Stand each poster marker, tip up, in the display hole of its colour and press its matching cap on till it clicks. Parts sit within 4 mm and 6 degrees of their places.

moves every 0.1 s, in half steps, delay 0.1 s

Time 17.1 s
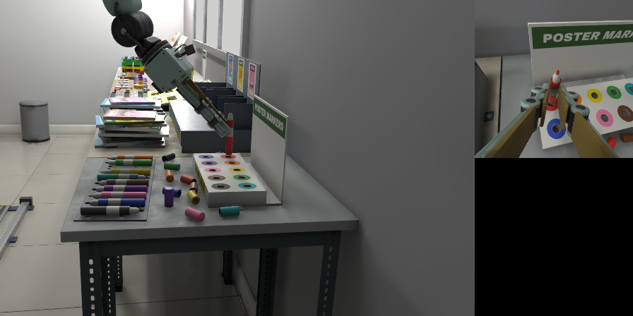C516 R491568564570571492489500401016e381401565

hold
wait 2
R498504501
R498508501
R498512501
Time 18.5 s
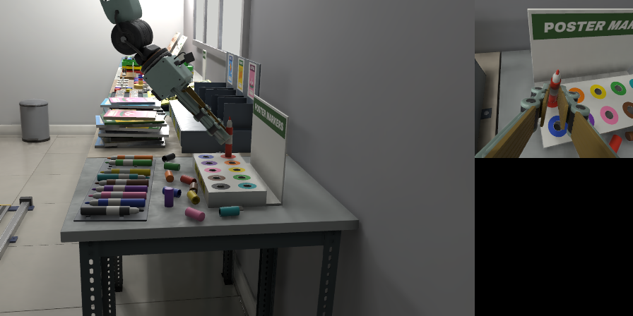C516 R491573564570571492489500401016e383406566

R500512500
R500512500
R499512498
R498512501
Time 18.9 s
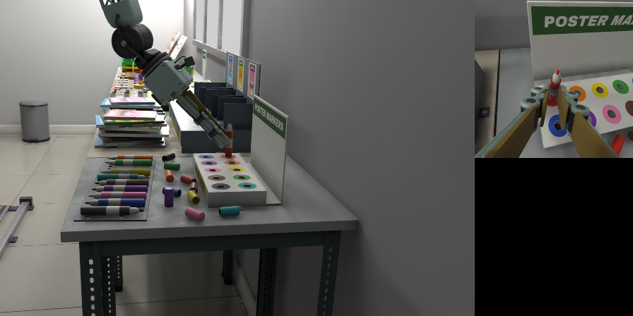C516 R491575564570571492489500401016e384407566

R500508500
R500502500
hold
hold
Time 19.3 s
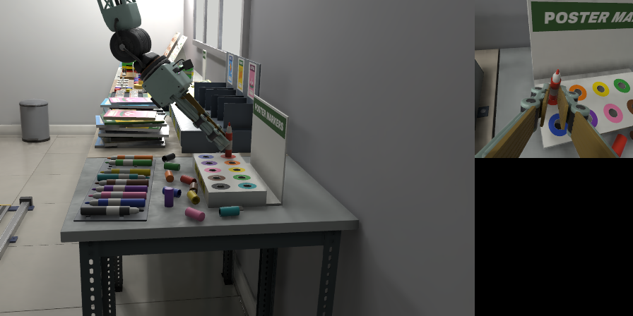C516 R491577564572569492489500401016e385409566

R500502500501500502515
hold
hold
hold
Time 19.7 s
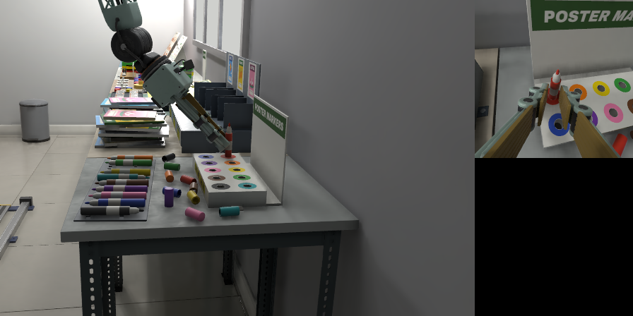C516 R491577564571570492489500401032e385409566

R498500501501500502500
R488500503505502507500
R477498503510506513500
R468498496515510522500
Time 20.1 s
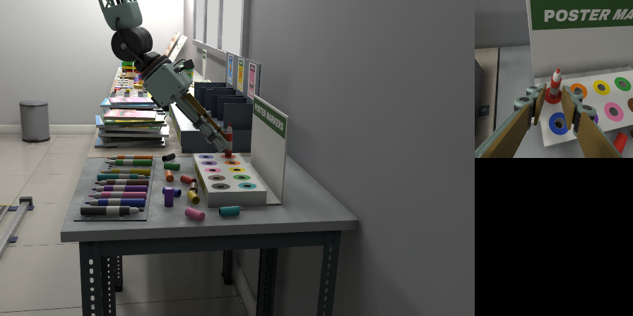C516 R490577564568573493488502401032e384407565

R465498489519512529500
R464498476520514533500
R467496468520514533500
R469500457521514535500
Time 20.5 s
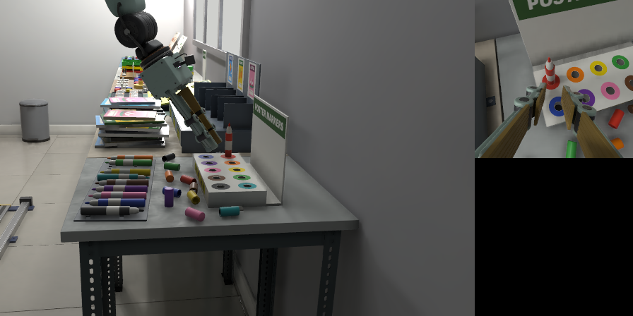C516 R482577561553585497477511403032e381401559

R471500451521516535494
R473500444519516535500
R474500443518516534500
R477504440518518534500
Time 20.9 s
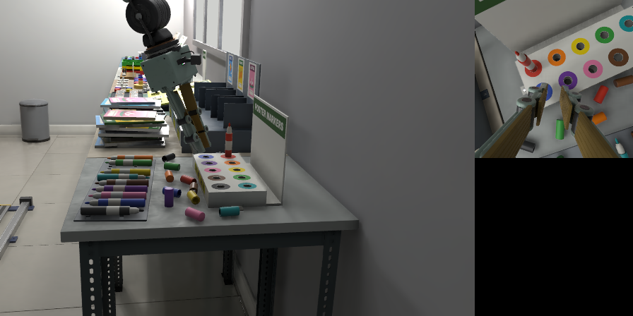C516 R477577552535594504465517408026e381400550

R480506441516518534500
R483510442516518534500
R486512445516518533500
R491512452515518531500
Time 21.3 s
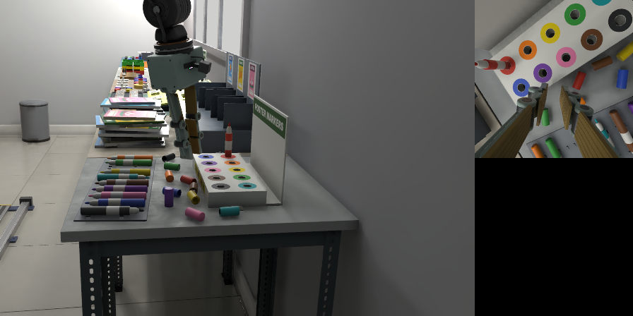C516 R472578540513598512449517416026e383406538

R494516459514518529500
R500518468511514521500
R503518475508508514500
R504512488505504507500
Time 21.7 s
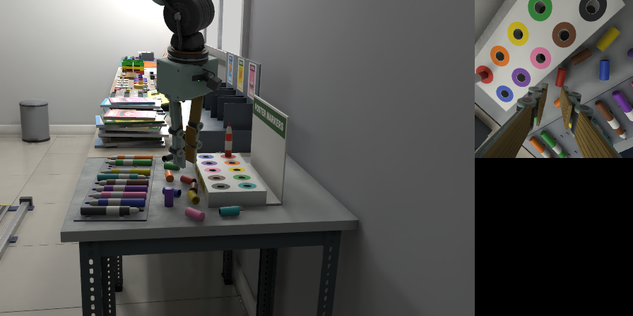C516 R471581531494597522435513425026e389421526

R502506495501502502500
hold
hold
R500510500
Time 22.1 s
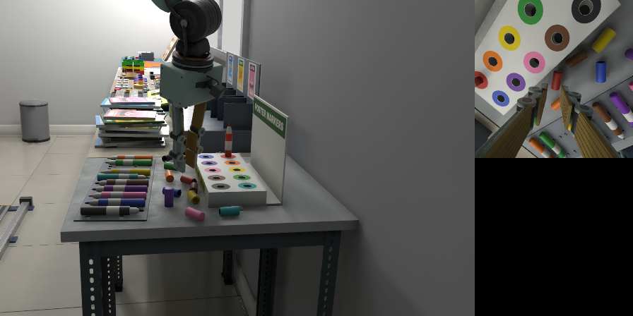C516 R471582530493597523434513426026e390422526

R500518500500502500500
R500526500
R500526500
R500524500
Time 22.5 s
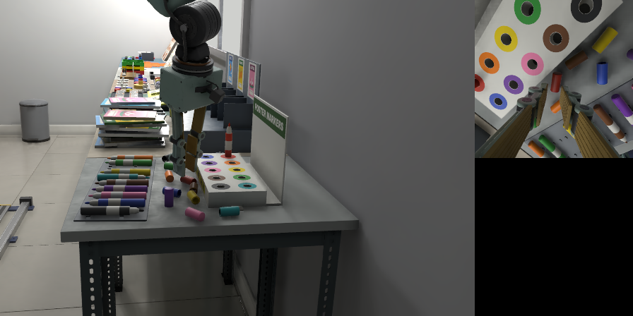C516 R471585530493597523434513426026e391424525

R500520500
R500512500
R500506500
hold
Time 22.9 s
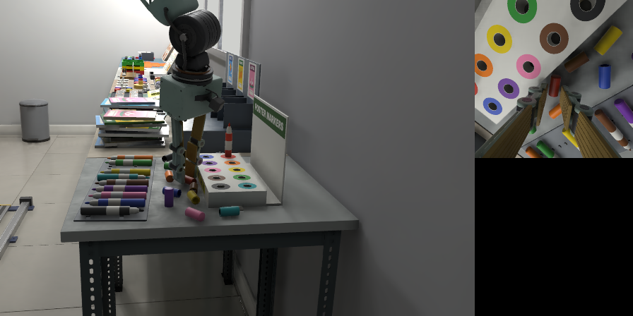C516 R471589530493597523434513426026e392427525

R500500500499500498474
hold
hold
hold
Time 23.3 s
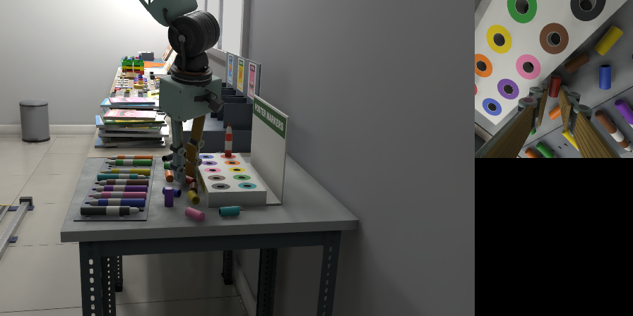C516 R471589530493597523434513426019e392427525

hold
hold
R498496501
R494480500498500496500
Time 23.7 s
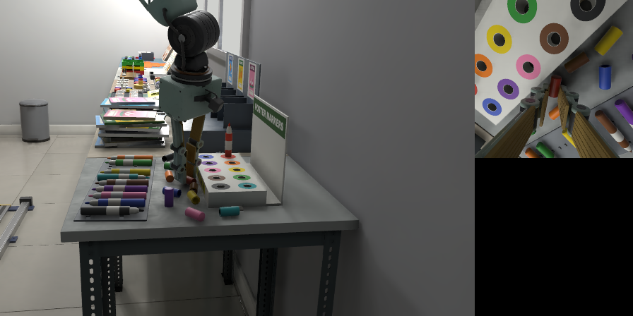C516 R471589530493597523434513426018e392427525

R487462501494498490500
R484448504489496483500
R487444510484492476500
R491448515482490473500
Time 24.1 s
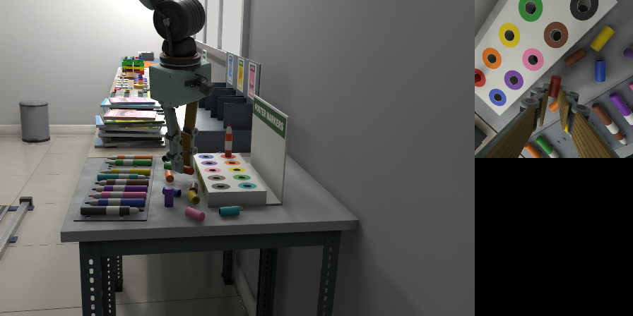C516 R469580530505598517438516424018e385410529

R497452519481490469500
R503458523480492467500
R507460527480490467500
R513464531480490467500
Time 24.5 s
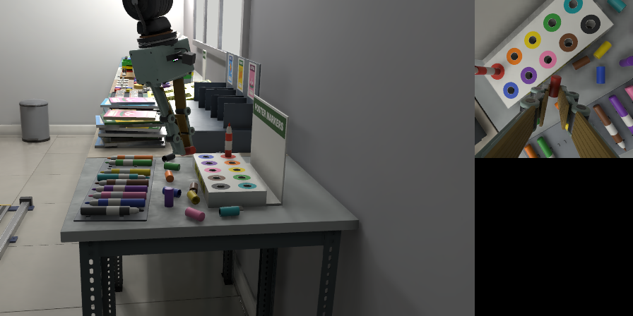C516 R469571535528596505448519417018e376394538

R517468532482490466500
R520474533482490466500
R521476535482490466500
R523478536481490465500
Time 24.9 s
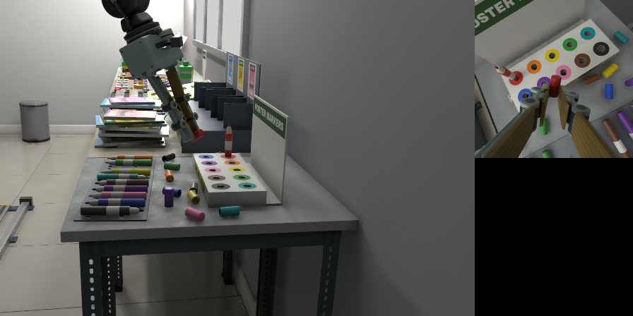C516 R473565542550587496459519411018e373389547

R526478537481490465500
R526482537481490465500
R526486537481490465500
R528488536483490464500
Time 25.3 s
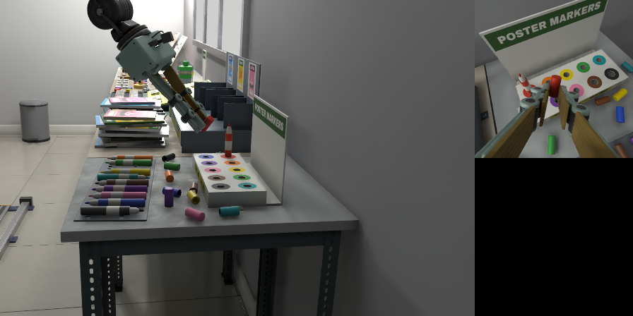C516 R478560550570571490470516406018e374391557

R530490535482490462500
R529492533482490462500
R529496533482490462500
R526500531482492462500
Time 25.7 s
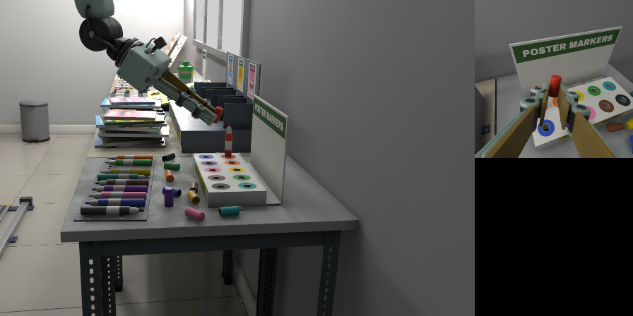C516 R484558557586550488481510402018e381402564

R525504529483492464500
R525508524484492466500
R523512519487492469500
R519514514490494476500
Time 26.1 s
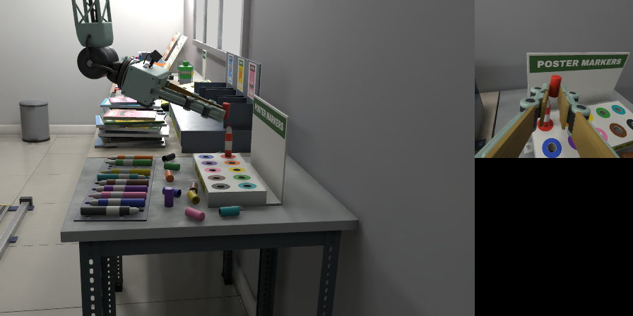C516 R489559562595529489488502401018e389418570

R515516509493496483500
R510512504496498491500
hold
hold
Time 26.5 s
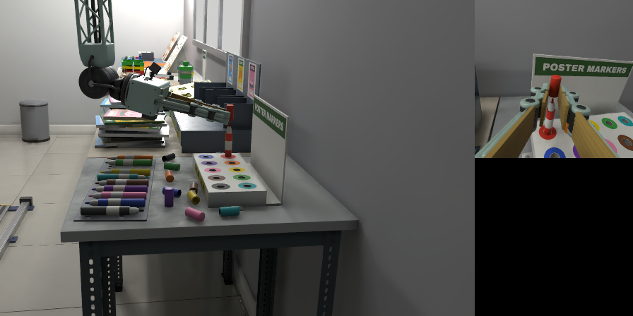C516 R491561564597520490489500401018e393426571

hold
R500510500
R500518500
R500526500
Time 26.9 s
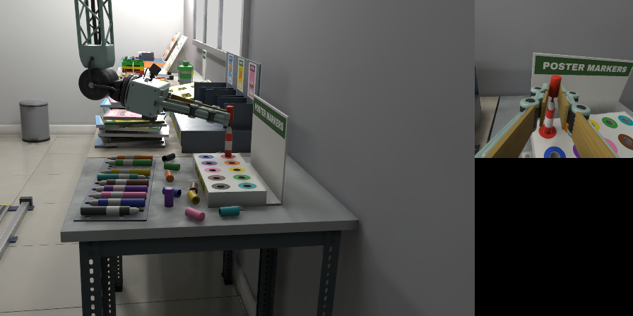C516 R491563564597521490490500401018e393428571

R500528500
R500528500
R500526500
R500520500
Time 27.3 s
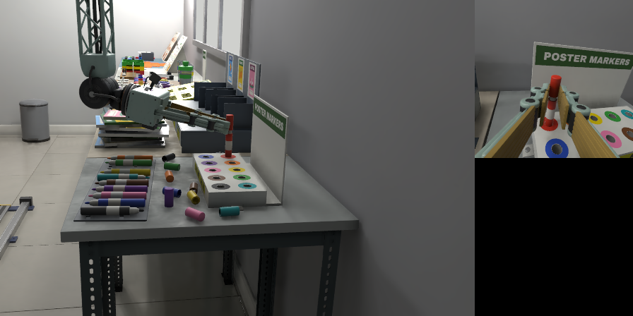C516 R491568564597520490489500401018e395433571

R500516500
R500514500
R498514501
hold
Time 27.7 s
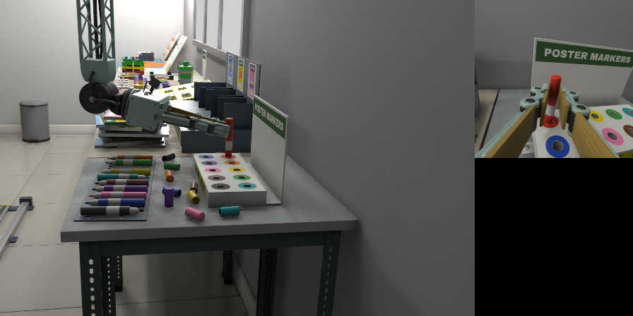C516 R491569564598519490490500401018e396436571

hold
R500508500502500504510
R500502500502500504514
hold
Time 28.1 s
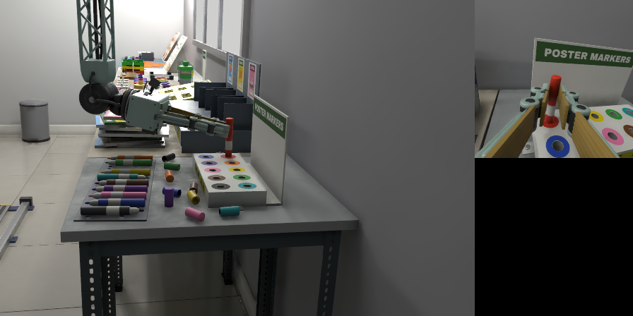C516 R491570564597520490489500401020e396435571

hold
hold
R496500500
R478502500500496506500
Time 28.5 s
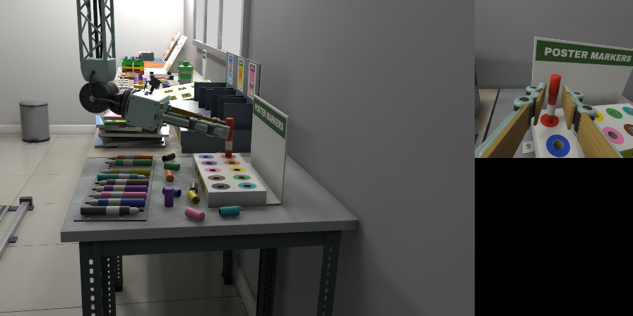C516 R491570564597520490489500401032e396435571

R455508501499492513500
R427510502499490520500
R407516506499490524500
R393520508500490526500
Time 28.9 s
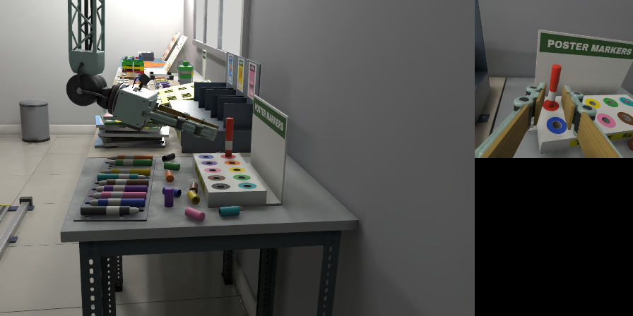C516 R480572564595530494495499400032e394429569

R388520507501488528500
R386522506500488530500
R385520504500488530500
R384522507500488532500
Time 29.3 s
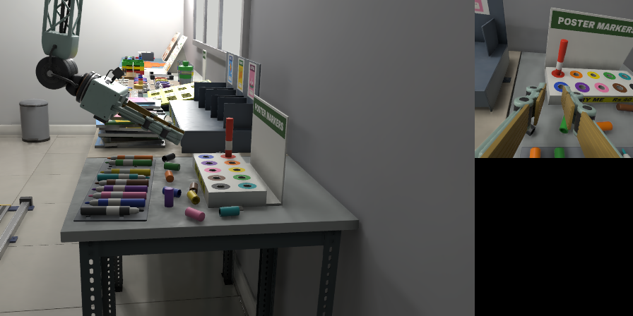C516 R453576566587550502503498400032e389416565

R388522505500490532500
R396520506500490530500
R412518506500492526500
R434514503500492522500
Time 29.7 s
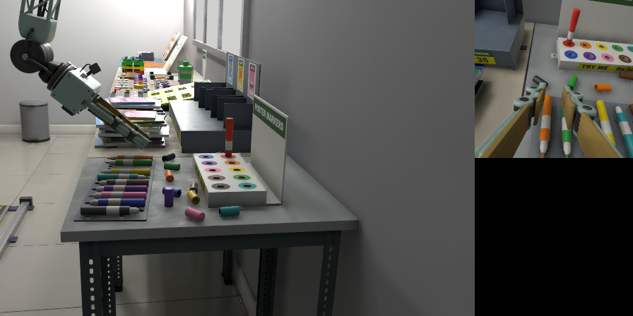C516 R432580567576565507510499400032e385408563

R456508503501494517500
R478504500
hold
hold
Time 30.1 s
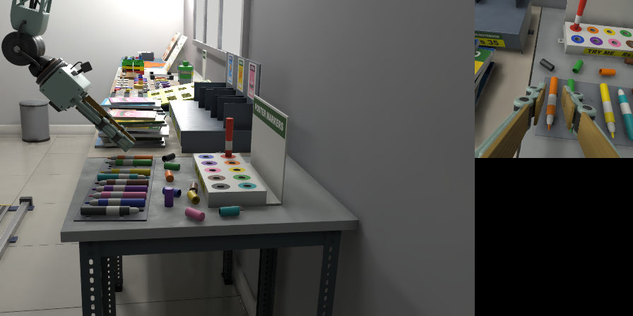C516 R426581568571570509512500401032e383405561

hold
R500514500
R500528500
R502536499
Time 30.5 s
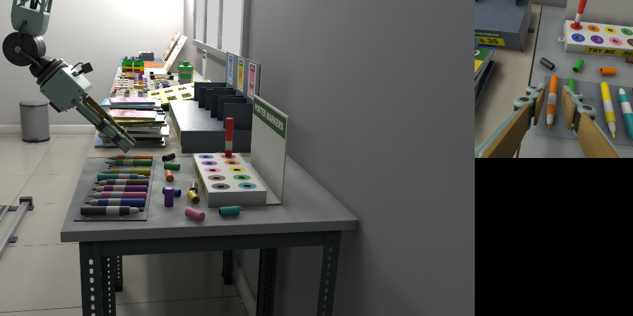C516 R426584568570570509512500401032e385408561

R500532500
R500520500
R498510501
hold
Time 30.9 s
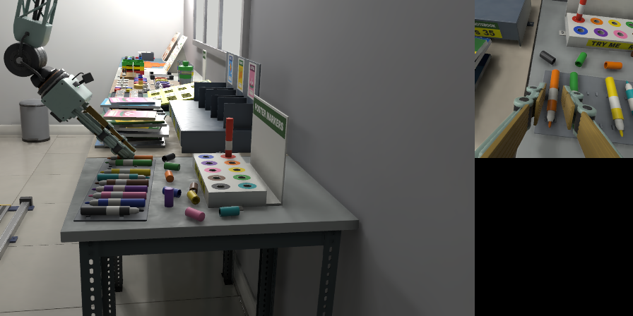C516 R426589568571570509512500401032e388413561

R500502500
R500502500501500502468
R500500500
hold
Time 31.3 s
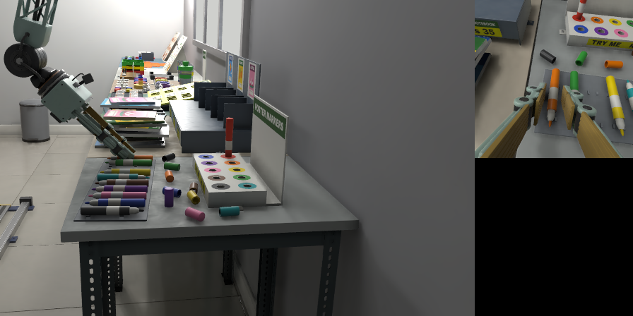C516 R426589568570571509512501401032e387413561

hold
hold
hold
R500496500
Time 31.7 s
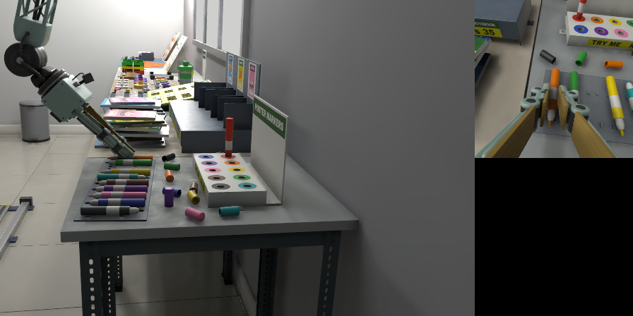C516 R426589568570571509512501401016e387412561

R503480501502506506500
R507462501506514510500
R512450502509522518500
R518446501514528522500
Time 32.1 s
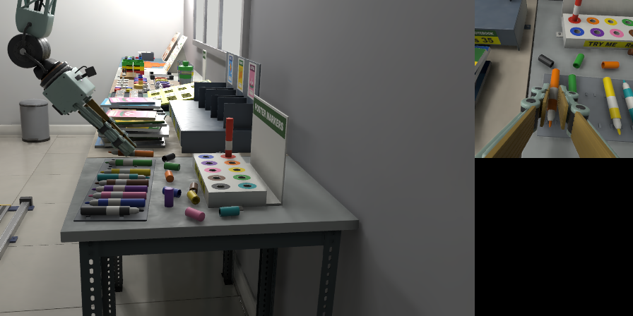C516 R427582568567574507503506400016e381402563

R526448505514530524500
R530450505514530524500
R535456505514530524500
R538458504514530524500
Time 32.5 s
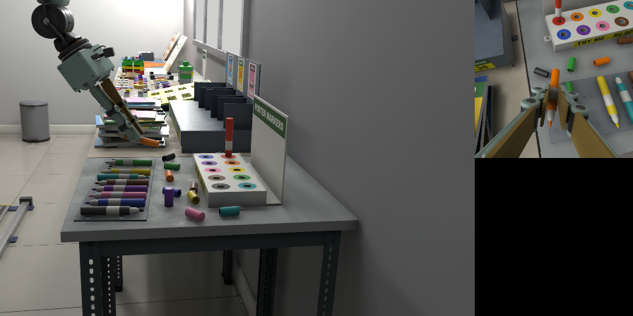C516 R433572569554584502480515403016e369384565

R546462501514530524500
R551468498514528522500
R552472496515528522500
R555476492517528521500
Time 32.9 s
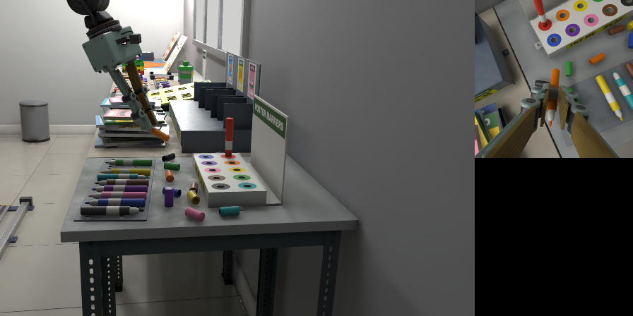C516 R444565568539592501457519412016e364379563

R558480489520526522500
R563482491522526521500
R565486490524526521500
R563492485525524518500
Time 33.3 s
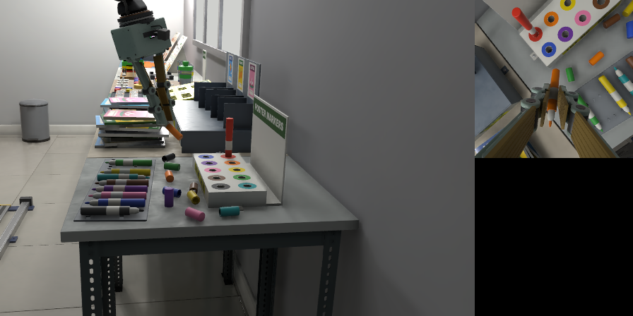C516 R456561566524597509437522426016e368383556

R561498479527524517500
R561500475528524516500
R562504472528524516500
R561506470528524516500
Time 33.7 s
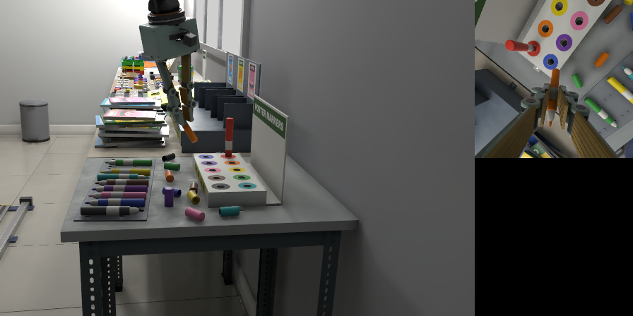C516 R469560561512597523422523442016e376394545

R559508469528524516500
R559512469528524516500
R556512468528524515500
R556514468528526516500
